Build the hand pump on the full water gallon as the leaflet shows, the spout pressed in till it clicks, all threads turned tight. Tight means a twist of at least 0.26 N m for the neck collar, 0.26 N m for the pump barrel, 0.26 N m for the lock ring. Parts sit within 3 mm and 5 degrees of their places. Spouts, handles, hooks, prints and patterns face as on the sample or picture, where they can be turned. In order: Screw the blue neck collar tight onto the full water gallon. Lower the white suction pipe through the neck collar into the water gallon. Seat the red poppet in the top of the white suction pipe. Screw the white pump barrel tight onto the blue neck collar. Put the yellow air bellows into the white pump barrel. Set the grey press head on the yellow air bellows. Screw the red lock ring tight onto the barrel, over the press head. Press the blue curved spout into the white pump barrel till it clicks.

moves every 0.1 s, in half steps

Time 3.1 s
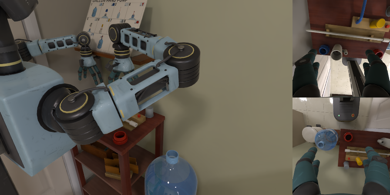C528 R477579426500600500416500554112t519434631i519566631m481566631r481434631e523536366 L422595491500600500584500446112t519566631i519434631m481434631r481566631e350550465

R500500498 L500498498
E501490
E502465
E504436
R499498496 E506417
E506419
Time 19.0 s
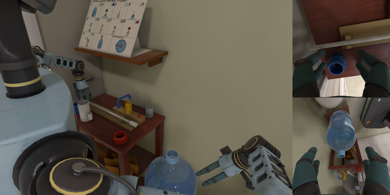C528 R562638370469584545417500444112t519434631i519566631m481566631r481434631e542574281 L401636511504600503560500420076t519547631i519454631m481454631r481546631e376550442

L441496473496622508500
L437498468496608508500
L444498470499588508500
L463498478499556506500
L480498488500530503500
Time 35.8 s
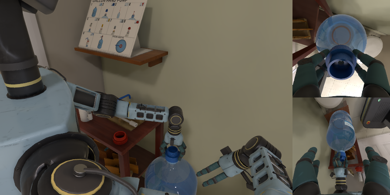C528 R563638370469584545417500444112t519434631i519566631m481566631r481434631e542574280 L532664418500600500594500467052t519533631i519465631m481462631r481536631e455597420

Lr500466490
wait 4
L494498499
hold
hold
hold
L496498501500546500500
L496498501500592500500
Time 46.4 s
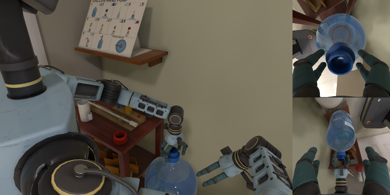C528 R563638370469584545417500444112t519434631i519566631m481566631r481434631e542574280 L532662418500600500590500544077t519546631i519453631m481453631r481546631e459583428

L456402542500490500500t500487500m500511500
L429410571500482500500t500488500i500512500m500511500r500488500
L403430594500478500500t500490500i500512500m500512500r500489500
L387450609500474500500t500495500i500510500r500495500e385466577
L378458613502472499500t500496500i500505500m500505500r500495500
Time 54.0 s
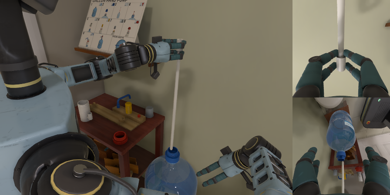C528 R563638370469584545417500444112t519434631i519566631m481566631r481434631e542574280 L530536417578500563437500578006t519511630i519488631m481483631r481516630e449564442

L501506504
L502508506
L502508506
L502508506
L502508506
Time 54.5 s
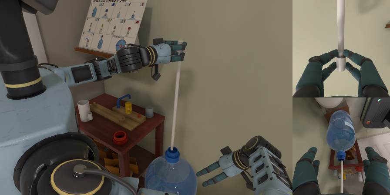C528 R563638370469584545417500444112t519434631i519566631m481566631r481434631e542574280 L531538418578500563437500578006t519511630i519488631m481483631r481516630e449565443

L502508506
L501510504
L500510503
L498512501
L497512500
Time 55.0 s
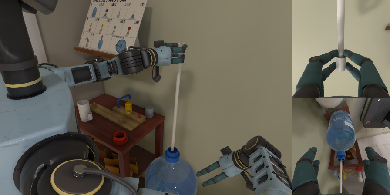C528 R563638370469584545417500444112t519434631i519566631m481566631r481434631e542574280 L531540419578500563437500578006t519511630i519488631m481483631r481516630e448566443

L497514500
L497514500
L497514500
L497512500
L497512500
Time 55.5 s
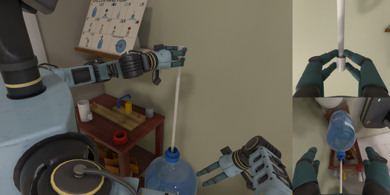C528 R563638370469584545417500444112t519434631i519566631m481566631r481434631e542574280 L531543419578500563437500578006t519511630i519488631m481483631r481516630e447568443

L497512500
L497514500
L497514500
L499514498
L499514498
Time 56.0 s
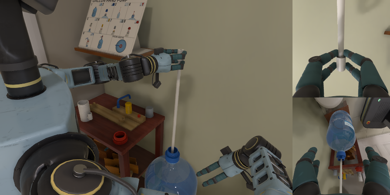C528 R563638370469584545417500444112t519434631i519566631m481566631r481434631e542574280 L531546419578500563437500578006t519511630i519488631m481483631r481516630e446569443

hold
L497506500
hold
hold
hold
L496528498t500490496i500519490m500518492r500484493
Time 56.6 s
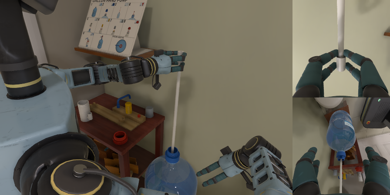C528 R562638370469584545417500444112t519434631i519566631m481566631r481434631e542574280 L531547419578500563437500578006t519511630i519488631m481483631r481516630e446570443

L496560498t500497499i500507497m500506498r500494498
L495600497t500501500i500499500m500499500r500501500
L495624497498500501500e472548499
L493640495492500509500e474548495
L492644493483500521500e478544494
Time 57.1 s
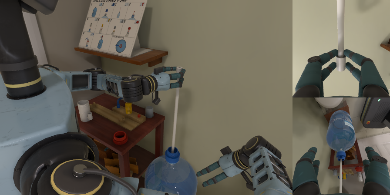C528 R563638370469584545417500444112t519434631i519566631m481566631r481434631e542574280 L531565419578502563437500578010t519513631i519486631m481481631r481518631e442577443

L488644491471500535500e484540490
L487642490461500548500
L487638490455500556500i500502499
L488636491452500558500m500502500r500499500
L489634493450500559500t500498499m500504500r500496500
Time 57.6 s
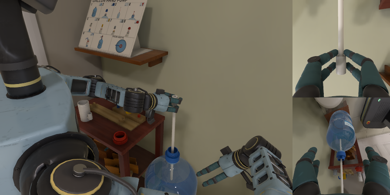C528 R562638370469584545417500444112t519434631i519566631m481566631r481434631e542574280 L529595417571539558437500578011t519513631i519486631m481482631r481517630e439585441

L491634492450500559500i500503499
L491634492451500561500
L492634493450500559500r500499500
L493632495450500559500e516516482
L495632497453500557500
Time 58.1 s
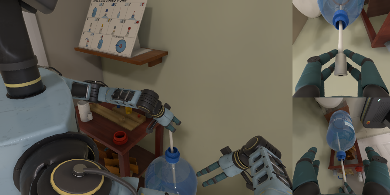C528 R562638370469584545417500444112t519434631i519566631m481566631r481434631e542574280 L528623416546581538436500577010t519512630i519486631m481485631r481514630e440590438

L495636497462502545500i500504499
L495636497473502531500t500502500i500499500
L495622497485500517500t500503501i500497501m500499500r500501500
L495598497t500504501i500496501
L496570498
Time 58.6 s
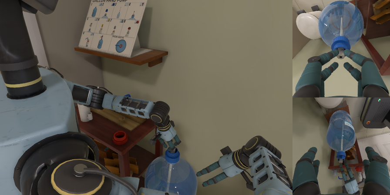C528 R563638370469584545417500444112t519434631i519566631m481566631r481434631e542574280 L527649415526594522437500577011t519514630i519486631m481485631r481514630e442595433

L496548498r500501500
L497526500
hold
Lm500500501r500500501
hold
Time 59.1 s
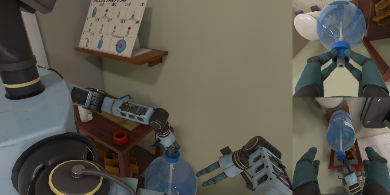C528 R562638370469584545417500444112t519434631i519566631m481566631r481434631e542574280 L527655415526594522437500577014t519515631i519485631m481482631r481517631e441597431

Lm500503500
Lm500504499r500497500
hold
L497500500m500505499
Lr500496499
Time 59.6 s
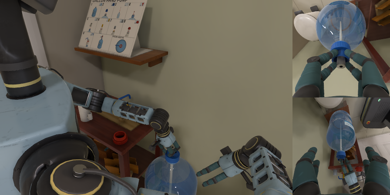C528 R562638370469584545417500444112t519434631i519566631m481566631r481434631e542574280 L527655415526594522437500577014t519515631i519485631m481482632r481518632e441597431

hold
Lm500505498
Lm500506498r500495498
hold
L499500498m500506498r500494498
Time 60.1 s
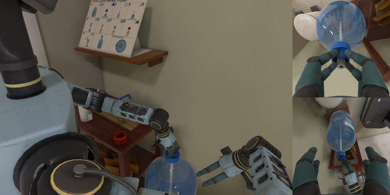C528 R563638370469584545417500444112t519434631i519566631m481566631r481434631e542574280 L527655415526594522437500577014t519515631i519485631m481483632r481517632e441597431

L499502498
L499504498m500507498
L497506500r500494498
L497506500r500493498
L497506500m500508498
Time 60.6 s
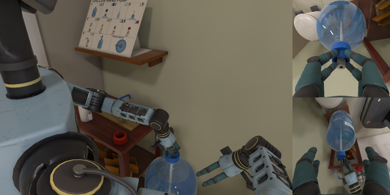C528 R562638370469584545417500444112t519434631i519566631m481566631r481434631e542574280 L527656415526594522437500577014t519515631i519485631m481483632r481517631e441598431

hold
Lm500508497
Lr500492497
L497504500m500508497
hold
L497500500500500500500r500491497
Lm500509497
hold
Lr500490497
L497498500
hold
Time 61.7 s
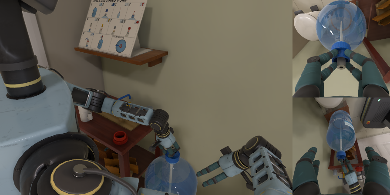C528 R563638370469584545417500444112t519434631i519566631m481566631r481434631e542574280 L527656415527594522437500577014t519515631i519485631m481483631r481517631e441598431

Lr500489497
Lm500510497
hold
Lt500510500i500490500m500500498r500499498
Lm500499498r500500498
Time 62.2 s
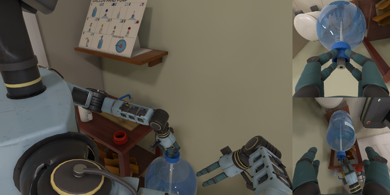C528 R563638370469584545417500444112t519434631i519566631m481566631r481434631e542574280 L527656415527594522437500577018t519517631i519483631m481483631r481517631e441598431

Lm500497498r500502498
Lm500497499r500503499
Lm500497500r500503500
Lm500496501r500505501
L499490498m500496501r500505501
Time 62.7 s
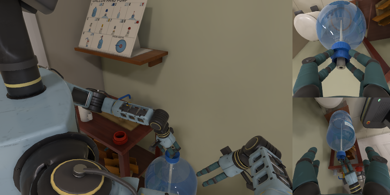C528 R563638370469584545417500444112t519434631i519566631m481566631r481434631e542574280 L527656415526594522437500577034t519525631i519475631m481478630r481521630e441598431

L497468500m500497501r500504501
L495442509498496501500m500498501
L484418528500486503500
L470412556502470506500t500499500i500503500m500502500r500498500
L453428590505452509500t500492498i500514496m500513496r500487496
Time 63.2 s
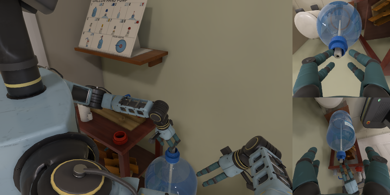C528 R563638370469584545417500444112t519434631i519566631m481566631r481434631e542574280 L525645418524594523432499573033t519525631i519475631m481476631r481524631e441594434

L442448614506440511500t500498500i500504499m500504499r500496499
L434462630504430512500t500490497i500515495m500515495r500485495
L429470637505426509500t500502501i500495502m500495502r500505502
L425476635505422506500
L418482632508418501500
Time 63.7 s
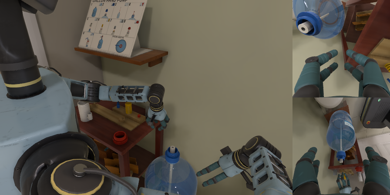C528 R563638370469584545417500444112t519434631i519566631m481566631r481434631e542574280 L513637443505595532407493536022t519521630i519482630m481482630r481518630e434590440

L413488629510414497500
L408492625515412493500
L407498621518412491500e454488519
L414500608521420491500e461488515
L428502587519434495500
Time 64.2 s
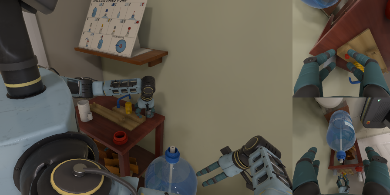C528 R562638370469584545417500444112t519434631i519566631m481566631r481434631e542574280 L495635468488592538403497478028t519522631i519478631m481478631r481522631e425588444

L450500559515454496500
L472500532509474498500
hold
hold
hold
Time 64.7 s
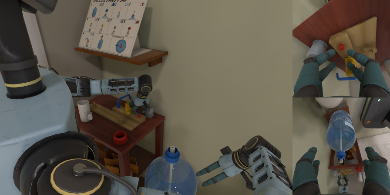C528 R562638370469584545417500444112t519434631i519566631m481566631r481434631e542574280 L489636476481589541409500458028t519522631i519478631m481478631r481522631e422587445

hold
hold
hold
hold
hold
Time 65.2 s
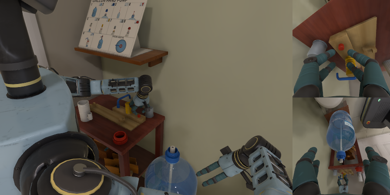C528 R562638370469584545417500444112t519434631i519566631m481566631r481434631e542574280 L489636476481589541409500458028t519522631i519478631m481478631r481522631e423587445

hold
hold
hold
hold
hold
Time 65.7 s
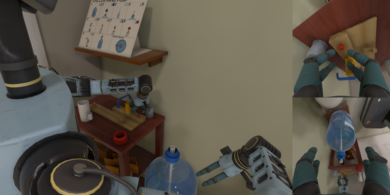C528 R562638370469584545417500444112t519434631i519566631m481566631r481434631e542574280 L489636476481589541409500458028t519522631i519478631m481478631r481522631e423587445

hold
hold
L497512502
L495526507500498500500
L493534511
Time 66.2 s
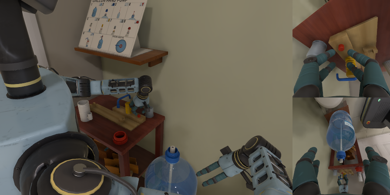C528 R562638370469584545417500444112t519434631i519566631m481566631r481434631e542574280 L489637476481589541409500458028t519522631i519478631m481478631r481522631e423588445

L493534513t500495500i500505500m500506500r500494500
L492524509t500490500m500510500r500490500
Lt500493500i500505500m500505500r500495500
Lt500496500i500505500m500505500r500495500
Lt500498500i500505500m500503500r500497500
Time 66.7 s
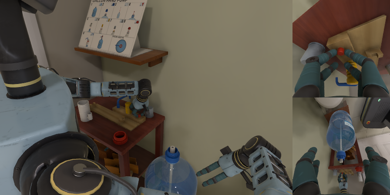C528 R562638370469584545417500444112t519434631i519566631m481566631r481434631e542574280 L488642478481589541410500457016t519514631i519482631m481485631r481515631e422589444

Lt499500500i500501500m500501500r500499500
Lt500496499i500507498m500506498r500494498
Lt500492497i500513495m500512495r500489495
L499500498t500490496i500517493m500515493r500486493
L499490498m500511495
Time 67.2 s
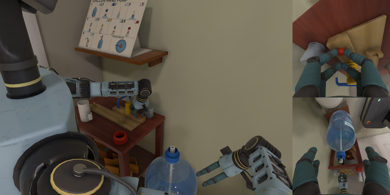C528 R562638370469584545417500444112t519434631i519566631m481566631r481434631e542574280 L488642478481589541410500457012t519512630i519485631m481494628r481506628e422589444

L499480498t500490496i500517493r500491496
L499464498t500492497i500514495m500506498r500494498
L499456498t500495498i500509497m500501500r500499500
L499458498t500496499i500507498m500500501r500500501
L502466496500502500500
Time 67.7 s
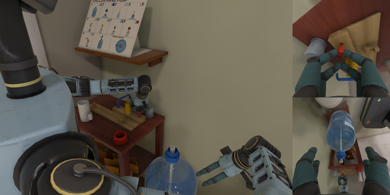C528 R562638370469584545417500444112t519434631i519566631m481566631r481434631e542574280 L488636478481589541410500457012t519513630i519484631m481493629r481507629e422587445

L516476485501512502500m500501500r500499500
L537484466501526502500m500501499
L566492438501546502500
L590496414500564500500i500507498r500500499
L606500399502576499500t500496499i500506498m500500499
